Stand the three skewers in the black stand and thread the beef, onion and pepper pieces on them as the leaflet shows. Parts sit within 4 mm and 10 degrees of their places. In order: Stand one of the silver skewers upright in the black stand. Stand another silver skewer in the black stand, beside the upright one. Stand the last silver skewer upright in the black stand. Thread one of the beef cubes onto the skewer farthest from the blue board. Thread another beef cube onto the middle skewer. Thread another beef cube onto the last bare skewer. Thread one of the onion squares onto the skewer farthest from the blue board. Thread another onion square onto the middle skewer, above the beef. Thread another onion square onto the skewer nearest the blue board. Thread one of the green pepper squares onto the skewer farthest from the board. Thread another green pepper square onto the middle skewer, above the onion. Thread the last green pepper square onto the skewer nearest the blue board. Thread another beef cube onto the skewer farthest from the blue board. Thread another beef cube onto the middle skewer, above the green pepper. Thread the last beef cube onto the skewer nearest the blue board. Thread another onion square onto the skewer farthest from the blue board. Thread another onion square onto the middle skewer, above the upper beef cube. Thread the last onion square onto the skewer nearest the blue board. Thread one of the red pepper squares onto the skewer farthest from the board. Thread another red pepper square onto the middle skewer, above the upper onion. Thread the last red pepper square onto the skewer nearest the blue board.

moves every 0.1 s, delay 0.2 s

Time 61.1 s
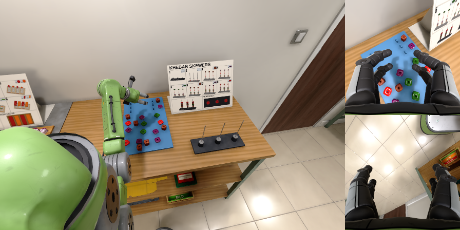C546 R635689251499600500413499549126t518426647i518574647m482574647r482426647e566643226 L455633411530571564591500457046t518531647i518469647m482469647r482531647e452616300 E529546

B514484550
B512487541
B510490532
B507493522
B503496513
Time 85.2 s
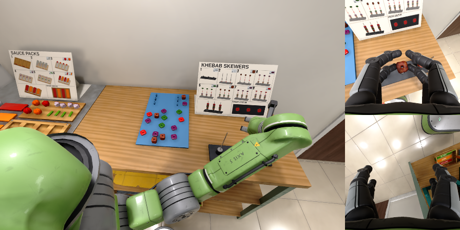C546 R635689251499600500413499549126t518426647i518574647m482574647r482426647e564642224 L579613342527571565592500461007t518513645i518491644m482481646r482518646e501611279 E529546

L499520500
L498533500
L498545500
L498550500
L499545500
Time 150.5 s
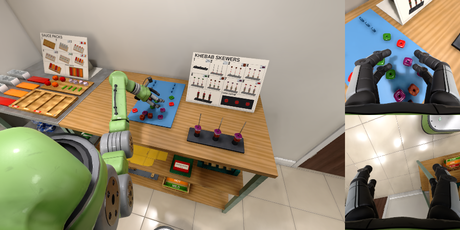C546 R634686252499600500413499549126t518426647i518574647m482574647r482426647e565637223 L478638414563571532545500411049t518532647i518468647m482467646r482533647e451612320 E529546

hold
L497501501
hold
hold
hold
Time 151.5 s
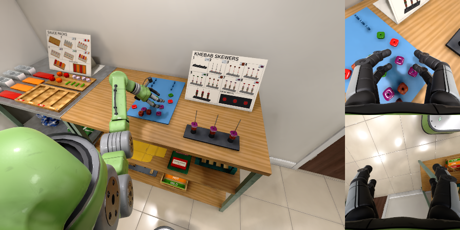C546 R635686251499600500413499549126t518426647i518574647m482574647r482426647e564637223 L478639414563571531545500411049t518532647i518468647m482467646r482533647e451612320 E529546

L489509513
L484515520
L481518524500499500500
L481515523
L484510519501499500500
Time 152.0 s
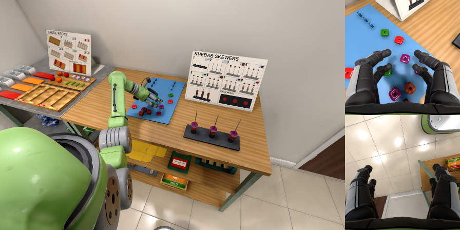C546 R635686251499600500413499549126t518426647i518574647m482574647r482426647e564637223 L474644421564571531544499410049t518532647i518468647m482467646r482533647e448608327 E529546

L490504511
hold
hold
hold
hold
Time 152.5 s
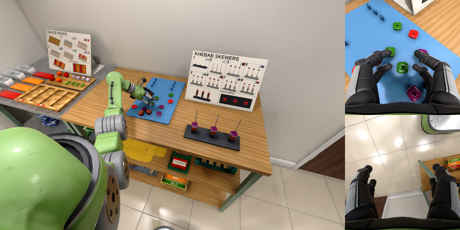C546 R635686251499600500413499549126t518426647i518574647m482574647r482426647e564637223 L468648427564570532545499411049t518532647i518468647m482467646r482533647e445604332 E529546

hold
L501505499500502501500t500494500i500506500m500505500r500494500
L501510499500504501500t500488500i500511500m500511500r500489500
L501510499t500487500i500512500m500512500r500488500
L501507499501501500500t500487500i500512500m500512500r500488500
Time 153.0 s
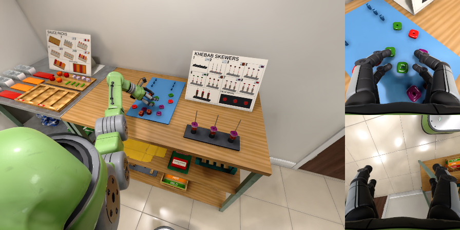C546 R635686251499600500413499549126t518426647i518574647m482574647r482426647e564637223 L469650427563571530544500410044t518529647i518470647m482469646r482530647e445604333 E529546

L501503498t500494500i500505500m500510500r500495500
Lt500496500i500505500m500499500r500500499
Lt500498499i500503499m500504499r500496499
Lt500495497i500507497m500509496r500491497
Lt500495497i500507497m500510497r500490497
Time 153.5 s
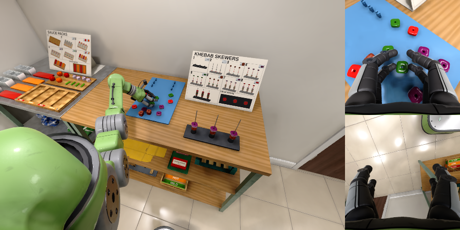C546 R635686251499600500413499549126t518426647i518574647m482574647r482426647e564637223 L469652428564571530542501409017t518515647i518483647m482478647r482522647e445604334 E529546

Lt500496498i500506498m500510497r500490497
L499497499t500498500
L500493499
L505484499
L513476497
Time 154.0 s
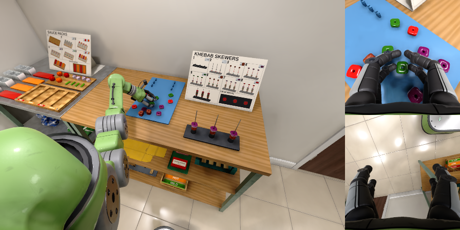C546 R635686251499600500413499549126t518426647i518574647m482574647r482426647e564637223 L469651427564571530542500409004t518510644i518490644m482479646r482521646e445604333 E529546

L528470491
L542469483
L550468477500501500500
L551469473
L550471470
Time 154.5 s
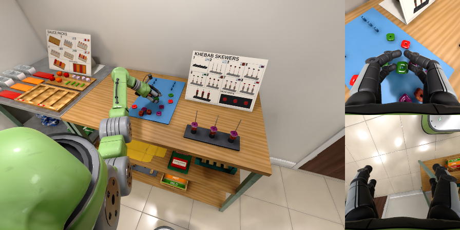C546 R635686251499600500413500549126t518426647i518574647m482574647r482426647e564637223 L482638423564571530542501409003t518510645i518491644m482479646r482521646e454606327 E529546

L549472468499501499500e522506481
L549473466e521506483
L548475465
L548477463499502500500
L548478462
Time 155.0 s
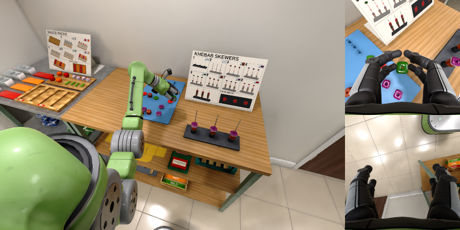C546 R635686251499600500413499549126t518426647i518574647m482574647r482426647e564637223 L508623407564571530542501409003t518510645i518491644m482479646r482521646e465609316 E529546

L548479461
L547481460
L547483459500501499500
L547485458
L546488457e518502482
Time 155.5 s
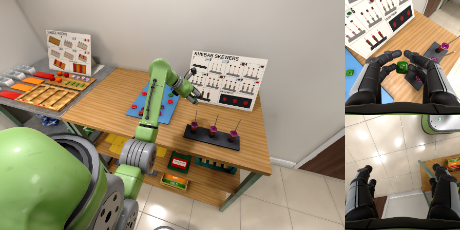C546 R635686251499600500413499549126t518426647i518574647m482574647r482426647e564637223 L533613387564571529541501409003t518510645i518491644m482479646r482521646e474609305 E529546

Re501500500 L545490456e518504484
L544493455499502500500
L541496456
L534499462
L526501470
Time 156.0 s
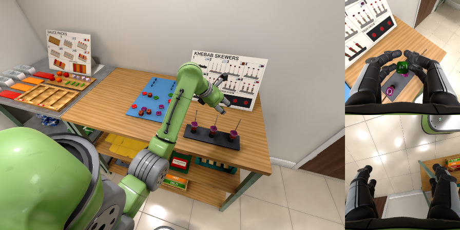C546 R635686251499600500413499549126t518426647i518574647m482574647r482426647e564636223 L557607364565571528539500408003t518510645i518491644m482479646r482521646e483610296 E529546

L514501483
hold
hold
hold
hold
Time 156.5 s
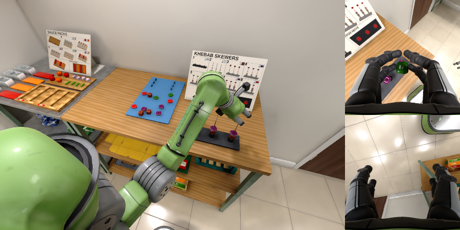C546 R635686251499600500413499549126t518426647i518574647m482574647r482426647e564636224 L567608354565571527539500408003t518510645i518491644m482479646r482521646e485611292 E529546

hold
L497499499
L497499500
L498499500
hold
hold
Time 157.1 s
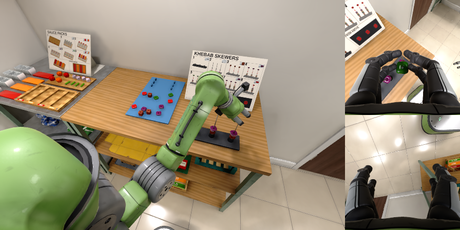C546 R635686251499600500413499549126t518426647i518574647m482574647r482426647e564636224 L566608354565571527539500408003t518510645i518491644m482479646r482521646e485611292 E529546

L508499503
L516499507
L518500508
L515501506
L509502504
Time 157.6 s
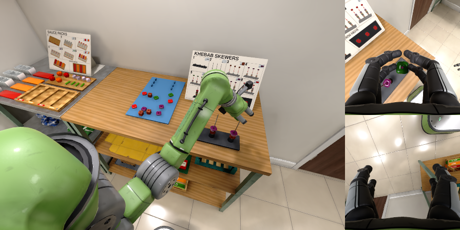C546 R635686251499600500413499549126t518426647i518574647m482574647r482426647e564636224 L572608357565571527539500408003t518510645i518491644m482479646r482521646e489609295 E529546

L503504501
L499505500
L498506499
L499507500
L499508500
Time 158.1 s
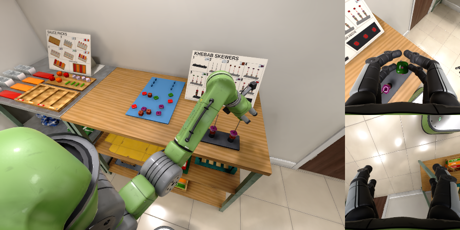C546 R635686251499600500413499549126t518426647i518574647m482574647r482426647e564636224 L574610358565571527539500408003t518510645i518491644m482479646r482521646e490610295 E529546

L499512500
L499519499
L498533499
L498544500
L498539500
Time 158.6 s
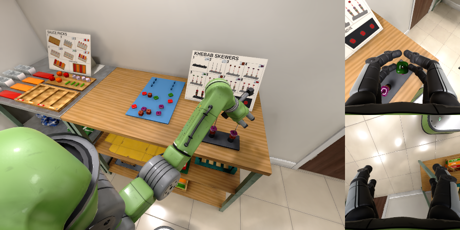C546 R635686251499600500413499549126t518426647i518574647m482574647r482426647e564636224 L574620358565571527539500408003t518510645i518491644m482479646r482521646e488615293 E529546

L499526500
L499515499
L499510499
L499504499
L499502499
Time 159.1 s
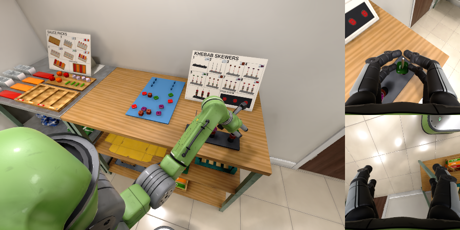C546 R635686251499600500413499549126t518426647i518574647m482574647r482426647e564636223 L574634358565571527539500408003t518510645i518491644m482479646r482521646e485621290 E529546

hold
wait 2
L498500500t500502500i500498501m500508498r500492498
Lt500510501i500489502m500500499r500500499
L499499500t500519502i500480503m500491500r500508500
L499496499t500520502i500479502m500489500r500511500
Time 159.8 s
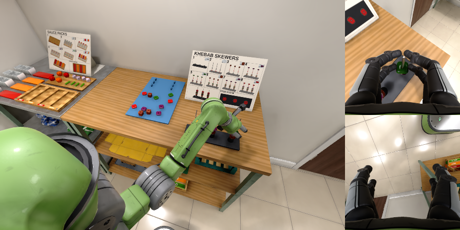C546 R635686251499600500413499549126t518426647i518574647m482574647r482426647e564636224 L574635358565571527539500408008t518512645i518488645m482479646r482521646e485621290 E529546

Re500499500 L499487499m500489501r500511501e503499504
L498476499m500494500r500506500
L492463497
L483455498500499500500
L472457510500496500500
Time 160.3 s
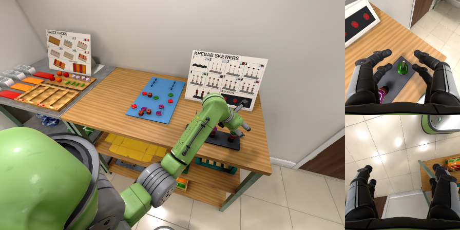C546 R635685251499600500413499549126t518426647i518574647m482574647r482426647e564636223 L573625357565571527539500408049t518532647i518468647m482467646r482532646e486618291 E529546

L464465524500492500500
L459475535500487500500
L458482539500483500500
L458488541500481500500
L458492542500480500500
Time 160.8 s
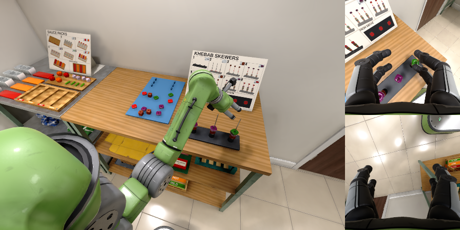C546 R635685251499600500413499549126t518426647i518574647m482574647r482426647e564636223 L556609371559571538554500416049t518532647i518467647m482467646r482532646e483611296 E529546

Re500499500 L459497542500479501500e496499513
L459499542501478501500
L459503542501477500500
L459506543501477500500
L459508542501476500500
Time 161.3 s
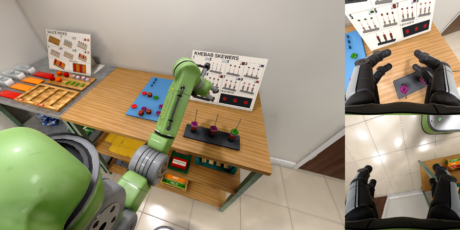C546 R635685251499600500413499549126t518426647i518574647m482574647r482426647e564635223 L534607394541571557582500442049t518532647i518467647m482467646r482532646e480609303 E529546

L459510542501476500500
L460513541501476500500
L459515540501476501500
L459518539501476501500
L460521537501477500500
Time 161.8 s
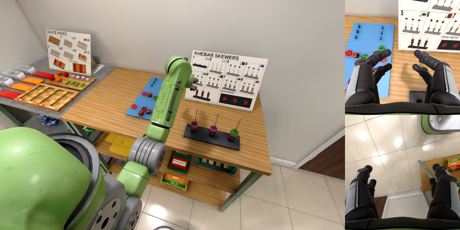C546 R635685251499600500413499549126t518426647i518574647m482574647r482426647e564635223 L512613417514571569598500481049t518532647i518467647m482467646r482532646e479607311 E529546

L460524535501477500500
L459526533501478501500
L459530530501479501500
L460533527501481500500
L460537521502482500500
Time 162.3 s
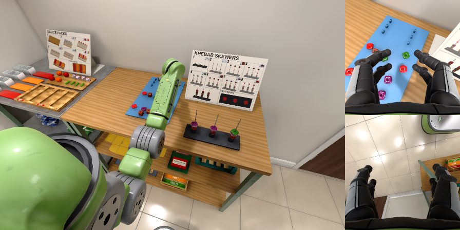C546 R635685251499600500413499549126t518426647i518574647m482574647r482426647e564635223 L490627435485571568598500521049t518532647i518467647m482467646r482532646e478605322 E529546

L463539514502484501500
L469536506501490501500
L478528501501495500500
L488516498
L496506498
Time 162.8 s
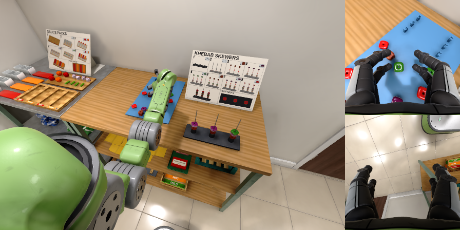C546 R635685251499600500413499549126t518426647i518574647m482574647r482426647e564635223 L472645442470571564590500543049t518532647i518467647m482467646r482532646e474607327 E529546

hold
hold
L501499499
hold
hold
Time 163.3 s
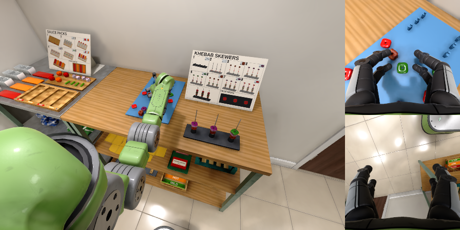C546 R635685251499600500413499549126t518426647i518574647m482574647r482426647e564635223 L471646442470570564590500543049t518532647i518467647m482467646r482532646e474608326 E529546

L501498498
hold
L501499499
hold
hold
L499506499500498500500t500495500i500505500m500505500r500496500
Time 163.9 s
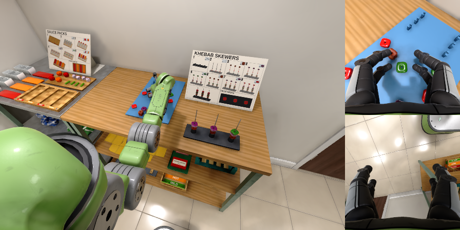C546 R635685251499600500413499549126t518426647i518574647m482574647r482426647e564635223 L472646442470570564590500543049t518532647i518467647m482467646r482532646e474608326 E529546

L499512499500497500500t500489500i500511500m500510500r500490500
L499512499t500488500i500512500m500512500r500489500
L499508499t500487500i500512500m500512500r500489500
L499503499t500494500i500507500m500511500r500489500
L500502499t500495500i500505500m500499500r500501500
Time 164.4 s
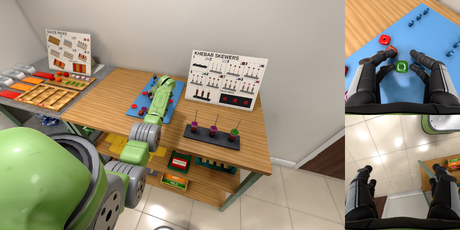C546 R635685251499600500413499549126t518426647i518574647m482574647r482426647e564635223 L471651442468570563589500546025t518520647i518479647m482478646r482523646e475609327 E529546

Lt500498499i500502499m500503499r500498499
Lt500495498i500506498m500508497r500493497
L499501499499500500500t500495498i500507497m500510497r500490497
hold
L500497499
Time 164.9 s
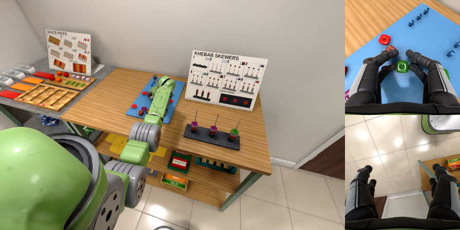C546 R635685251499600500413499549126t518426647i518574647m482574647r482426647e564635223 L471651442468571563589500546010t518512645i518487645m482479646r482521646e475609327 E529546

L500493499
L504483498501502500500
L511475496501505500500
L525469487500512500500
L537467478499518500500
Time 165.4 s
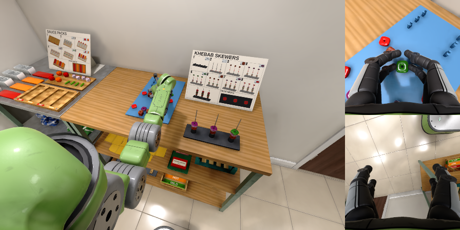C546 R635685251499600500413499549126t518426647i518574647m482574647r482426647e564635223 L474645441470570564590500543005t518511645i518490644m482479646r482521646e475608326 E529546

L543467470500523500500
L543469465500526500500
L542471462499528500500
L541472461499529500500
L540474459499530500500
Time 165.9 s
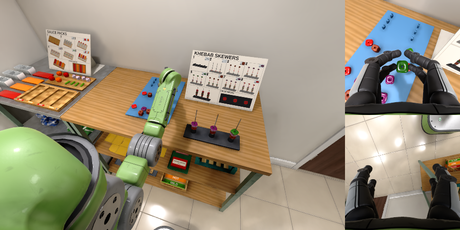C546 R635685251499600500413499549126t518426647i518574647m482574647r482426647e564635223 L496629427498570571600500503005t518511645i518490644m482479646r482521646e475612313 E529546

L540476457499531499500
L539477456499532499500
L537479455499532500500
L536481453499531500500
L535482451499530499500
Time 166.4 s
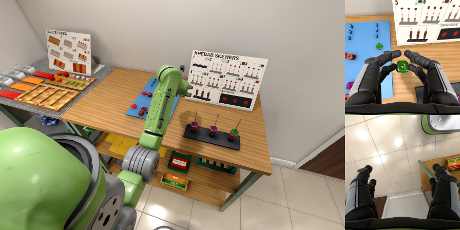C546 R635685251499600500413499549126t518426647i518574647m482574647r482426647e564635223 L517616404535571562587501450005t518510645i518490644m482479646r482521646e474612303 E529546

L535483449499529499500
L533486448499528500500
L531489447499526500500
L529492447499523500500
L524495453499515500500
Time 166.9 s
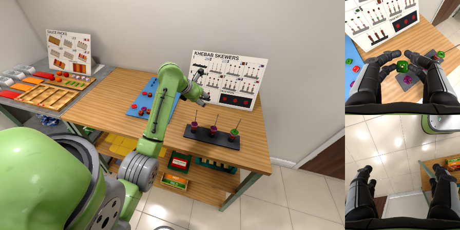C546 R635685251499600500413499549126t518426647i518574647m482574647r482426647e564635223 L536608377560571538552501415005t518510645i518490644m482479646r482521646e474609296 E529546

L517497463499508500500
L509499479
L502500492
hold
hold
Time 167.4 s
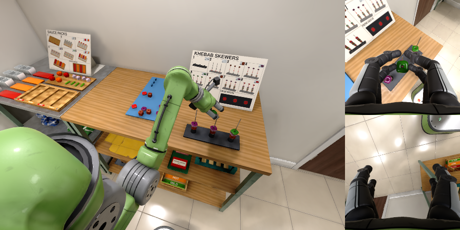C546 R635685251499600500413499549126t518426647i518574647m482574647r482426647e564635224 L544607361565571529539501408005t518510645i518490644m482479646r482521646e474610290 E529546

hold
L499499499
hold
L498499499
hold
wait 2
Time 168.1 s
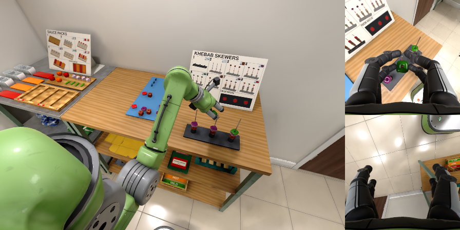C546 R635685251499600500413499549126t518426647i518574647m482574647r482426647e564635224 L543607361565571528539501408005t518510645i518490644m482479646r482521646e474609290 E529546

L507500503e505501506
Re501500500 L515500506e511504513
Re500499500 L517501507e512505514
Re500498500 L513501506e509503510
L508502503
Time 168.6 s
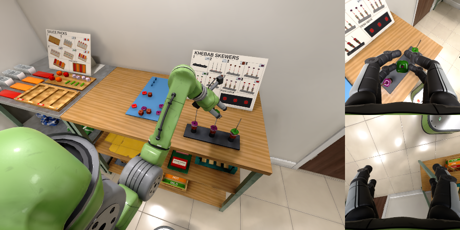C546 R635684251499600500413499549126t518426647i518574647m482574647r482426647e564634224 L548607363564571528539500408005t518510645i518490644m482479646r482521646e477610294 E529546

L503503501
L500505500
L499506499
L499507499
L499508500
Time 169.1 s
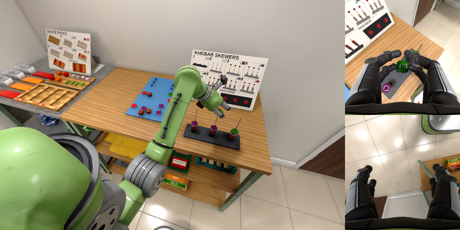C546 R635684251499600500413499549126t518426647i518574647m482574647r482426647e564634224 L551609364565571528539501408005t518510645i518490644m482479646r482521646e479611294 E529546

L499512500
L499520499
L498534499
L499543499
L499538499
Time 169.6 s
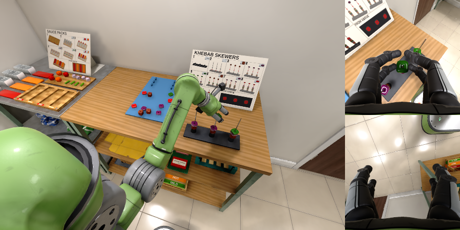C546 R635684251499600500413499549126t518426647i518574647m482574647r482426647e564634223 L551619364565571528539500408005t518510645i518490644m482479646r482521646e477616291 E529546

L499526499
L499516500
L499510500
L499506499
L499502499
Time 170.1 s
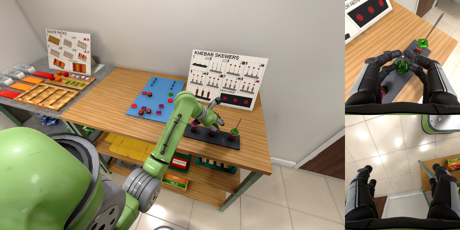C546 R635684251499600500413499549126t518426647i518574647m482574647r482426647e564634223 L551633365565571528539501408005t518510645i518490644m482479646r482521646e475622288 E529546

hold
hold
L499500499
Lt500505501i500494502m500504499r500496499
L499499499t500515502i500485503m500495500r500505500
L499496500t500521502i500478503m500488501r500511501
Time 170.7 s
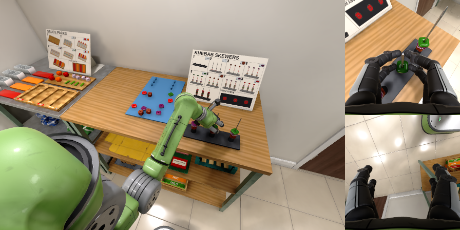C546 R635684251499600500413499549126t518426647i518574647m482574647r482426647e564634223 L551634364565571528539501408006t518511645i518489644m482479646r482521646e474623287 E529546

L499486500t500518501m500487500r500512500
L497474499t500510500m500491500
L490460496500499499500r500504500
L480451496500496500500
Re500499500 L467455506500490500500e497484506
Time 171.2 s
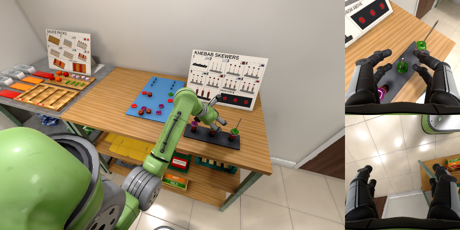C546 R635684251499600500413499549126t518426647i518574647m482574647r482426647e564634223 L549624364565571528540500408049t518533647i518468647m482467647r482533646e475618289 E529546

Re500498500 L458465520499483500500e497492511
Re500498500 L456478534499479500500e497497515
L458490543500476500500
L461500548500474500500
L463506550500473501500
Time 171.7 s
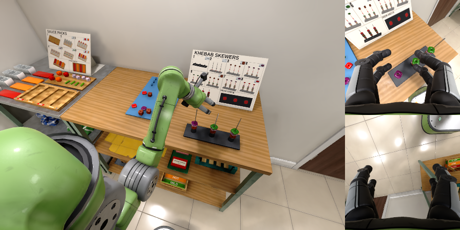C546 R635684251499600500413499549126t518426647i518574647m482574647r482426647e564633224 L530608377554571546565499424050t518533647i518467647m482466647r482533647e473614294 E529546

L465510552501472501500
L468514552501471500500
L471519553501470500500
L473522553501470501500
L475525552502471501500
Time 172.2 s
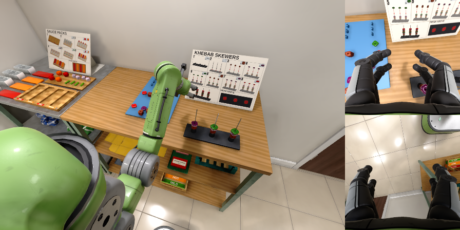C546 R635684251499600500413499549126t518426647i518574647m482574647r482426647e564633223 L512614405525572565594499465050t518533647i518467647m482466647r482533647e475612304 E529546

L477527552502472501500
L480531551502473500500
L482533550502475500500
L485537548502477501500
L488538545502480501500
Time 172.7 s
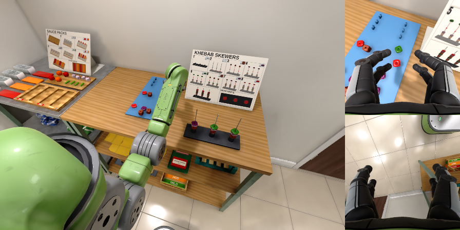C546 R635684251499600500413499549126t518426647i518574647m482574647r482426647e564633223 L500630432491572569599500513050t518533647i518467647m482466647r482533647e480607320 E529546

L492535536501487500500
L495528525501494500500
L498516512
hold
L500500499
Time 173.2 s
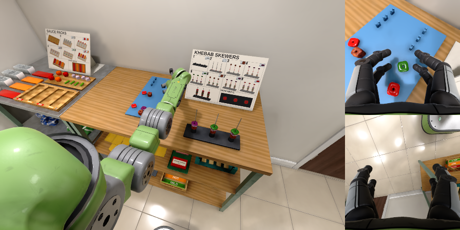C546 R635684251499600500413499549126t518426647i518574647m482574647r482426647e564633223 L495645449476571566594500534050t518533647i518467647m482466647r482533647e485597334 E529546

hold
hold
hold
hold
L500506499501501500500t500494500i500506500m500506500r500494500
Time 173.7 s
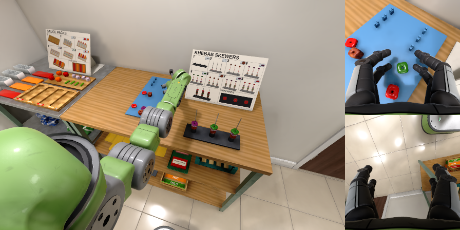C546 R635684251499600500413499549126t518426647i518574647m482574647r482426647e564633223 L495646449477571566594500533050t518533647i518467647m482466647r482533647e485598335 E529546

L500512499t500489500i500512500m500511500r500489500
L499512498500501500500t500488500i500512500m500512500r500488500
L499506499t500488500i500513500m500512500r500488500
L499503499t500498500i500502500m500502500r500498500
L499503498t500496499i500506498m500506498r500493498
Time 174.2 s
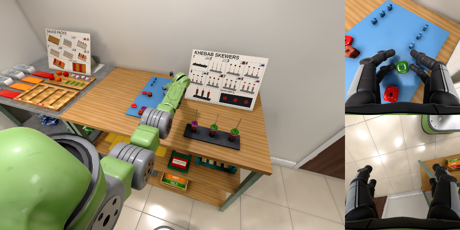C546 R635684251499600500413499549126t518426647i518574647m482574647r482426647e564633223 L496650450478571567595500532026t518521647i518479647m482478647r482522647e485599334 E529546

Lt500497498i500506497m500508497r500492497
Lt500494498i500509497m500510497r500490497
L499502498
L499501498
L499498498i500501500
